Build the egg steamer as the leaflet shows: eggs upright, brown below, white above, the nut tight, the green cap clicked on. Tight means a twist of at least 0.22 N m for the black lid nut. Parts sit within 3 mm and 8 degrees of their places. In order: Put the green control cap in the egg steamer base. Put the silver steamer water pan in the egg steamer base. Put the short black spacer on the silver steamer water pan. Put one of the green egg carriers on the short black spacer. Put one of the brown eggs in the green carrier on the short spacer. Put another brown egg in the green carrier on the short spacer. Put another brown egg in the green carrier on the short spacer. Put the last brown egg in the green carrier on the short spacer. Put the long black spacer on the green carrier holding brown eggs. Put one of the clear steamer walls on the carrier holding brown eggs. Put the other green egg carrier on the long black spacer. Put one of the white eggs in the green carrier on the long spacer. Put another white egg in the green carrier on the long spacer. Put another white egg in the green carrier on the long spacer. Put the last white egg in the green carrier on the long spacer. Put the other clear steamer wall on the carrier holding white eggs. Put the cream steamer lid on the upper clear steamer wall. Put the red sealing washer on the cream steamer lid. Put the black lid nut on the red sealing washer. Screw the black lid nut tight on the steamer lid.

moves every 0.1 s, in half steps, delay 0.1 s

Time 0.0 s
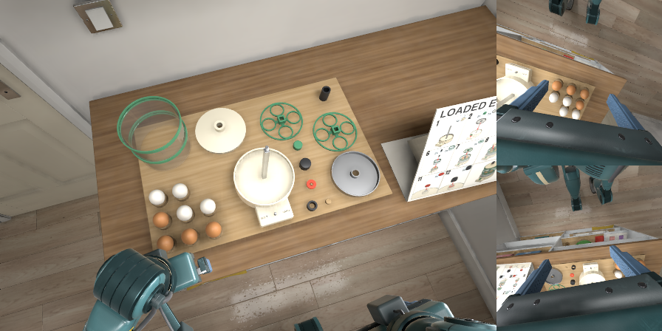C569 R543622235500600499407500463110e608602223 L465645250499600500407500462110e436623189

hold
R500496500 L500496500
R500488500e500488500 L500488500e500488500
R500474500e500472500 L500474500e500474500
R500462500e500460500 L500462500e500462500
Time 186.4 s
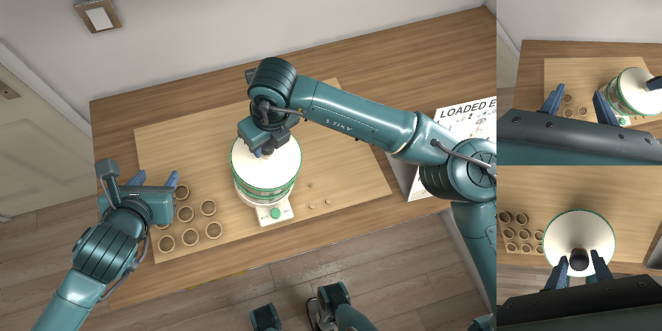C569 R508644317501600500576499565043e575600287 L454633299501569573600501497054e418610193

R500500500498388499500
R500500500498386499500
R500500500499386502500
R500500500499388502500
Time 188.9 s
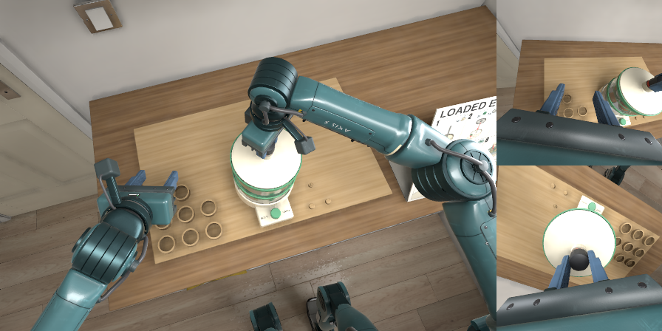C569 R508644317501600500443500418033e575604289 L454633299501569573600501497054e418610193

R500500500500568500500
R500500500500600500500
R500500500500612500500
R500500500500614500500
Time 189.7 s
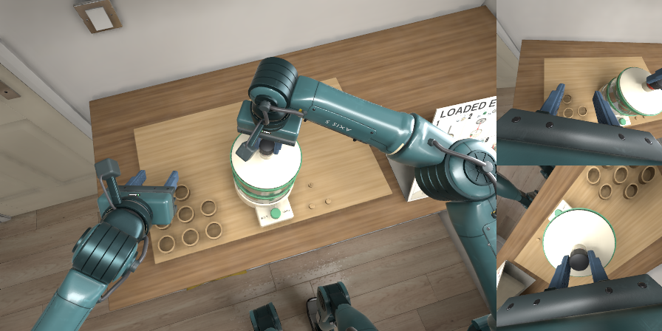C569 R508644317501600500408501538033e575602288 L454633299501569573600501497054e418610193

R500500500500614500500
R500500500500614500500
R500500500501614498500
R500500500501614498500
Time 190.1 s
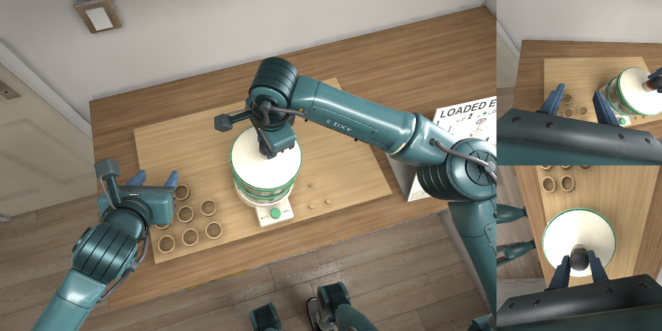C569 R508644317501600500465501594033e576601288 L454633299501569573600501497054e418610193

R500500500500612500500
R500500500500612500500
R500500500501614498500
R500500500500614500500
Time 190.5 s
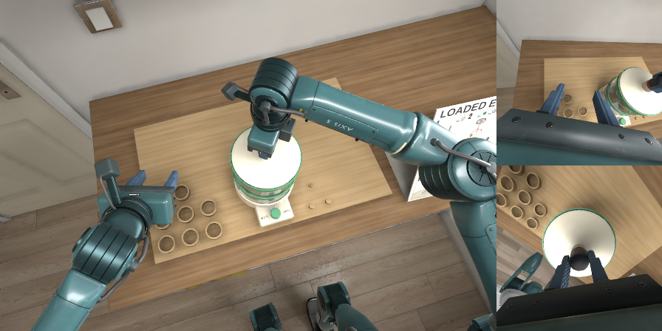C569 R508644317501600500544500590033e576600288 L454633299501569573600501497054e418610193

R500500500500614500500
R500500500499614497500
R500500500498614499500
R500500500500612500500e497486497
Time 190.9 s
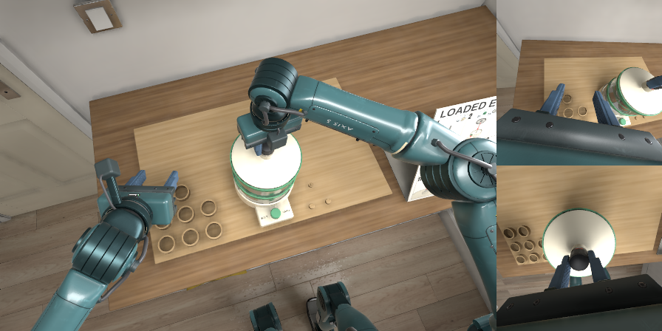C569 R508644317501600499596499528033e576599287 L454633299501569573600501497054e418610193

R500500500501612498500
R500500500500614500500
R500500500500614500500
R500500500498612499500
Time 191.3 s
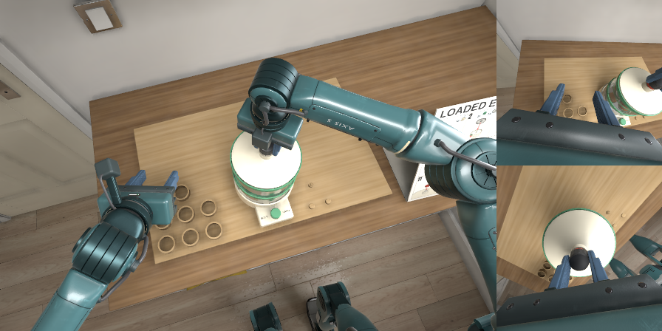C569 R508644317500600500586499449033e576597287 L454633299501569573600501497054e418610193

R500500500498612499500
R500500500500614500500
R500500500500614500500
R500500500498588499500
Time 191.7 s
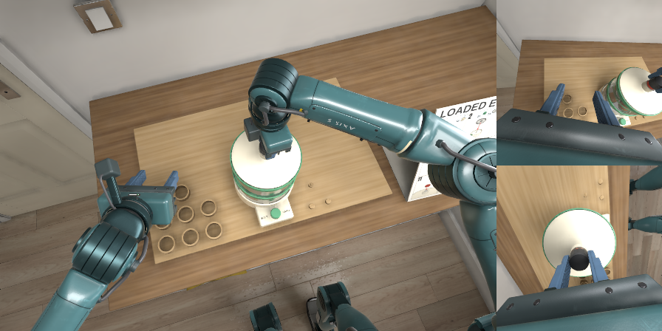C569 R508644317500600500521500402033e576595286 L454633299501569573600501497054e418610193

R500500500498544499500
hold
R500500500498502499500
hold
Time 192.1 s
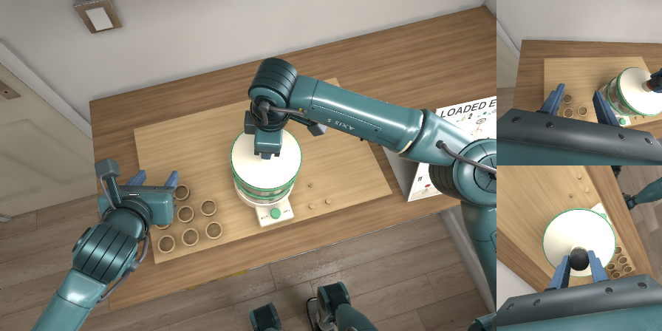C569 R508644317501600500491500400033e575594286 L454633299501569573600501497054e418610193

hold
R500500500500500500514
R500500500500500500510
hold
R500500500498500499500
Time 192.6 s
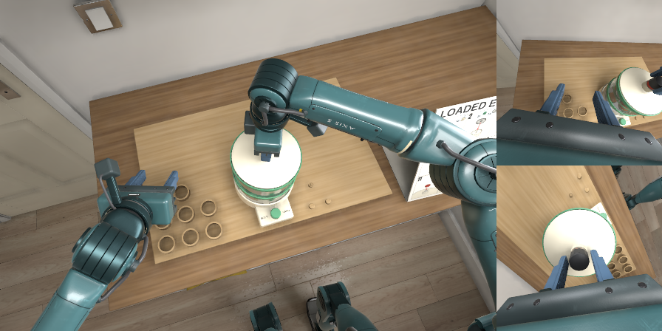C569 R508644317500600500491500400043e576594286 L454633299501569573600501497054e418610193

R500500500498476499500
R500500500500432500500
R501500498500398500500
R501500498500388500500
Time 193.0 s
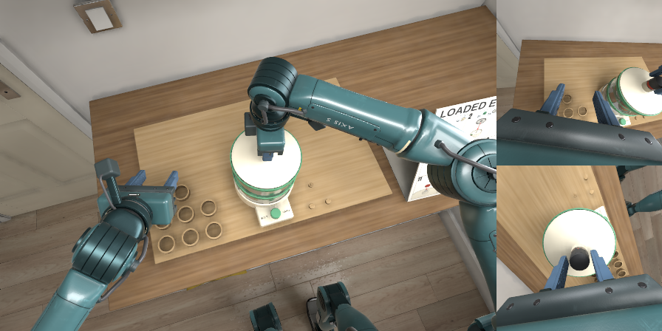C569 R508644317501600499513499401043e575595286 L454633299501569573600501497054e418610193

R500500500500388500500
R499500502500388500500
R500500500500386500500
R500500500500386500500
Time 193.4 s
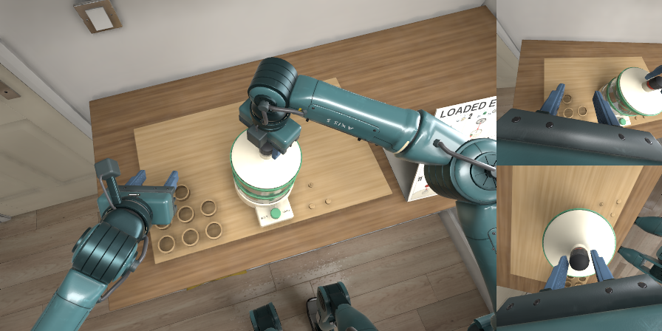C569 R508644317501600499581499441043e575597287 L454633299501569573600501497054e418610193

R500500500500386500500
R500500500500388500500
R500502500500388500500
R502500501499386502500
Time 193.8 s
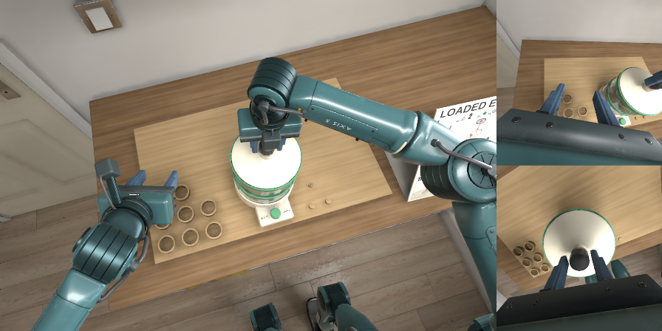C569 R508644317501600499598499519043e575599287 L454633299501569573600501497054e418610193

R500500500499386502500
R500500500500388500500
R500500500500388500500
R500500500500386500500
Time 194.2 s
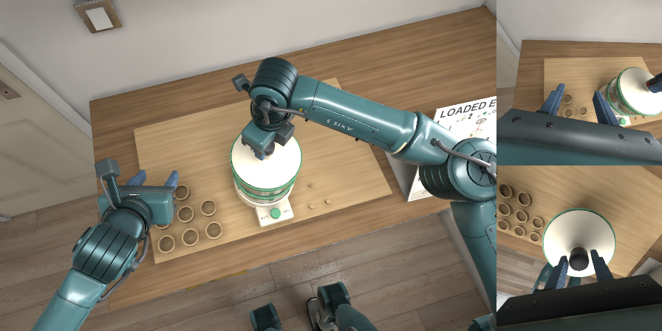C569 R508644317501600500553500585043e576600288 L454633299501569573600501497054e418610193

R500500500500386500500
R500500500500388500500
R500500500500388500500
R500500500500388500500
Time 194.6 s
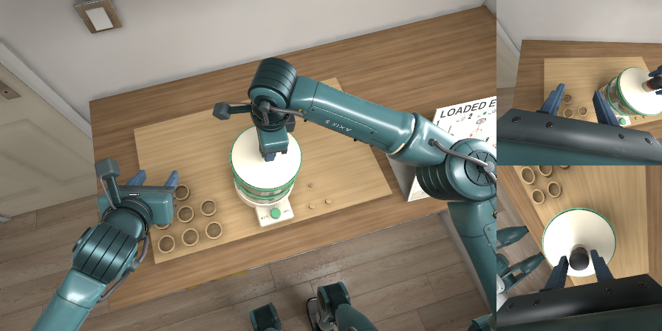C569 R508644317501600500473501596043e575601288 L454633299501569573600501497054e418610193

R500500500500386500500
R500500500499386502500
R500500500498386499500
R500500500500388500500
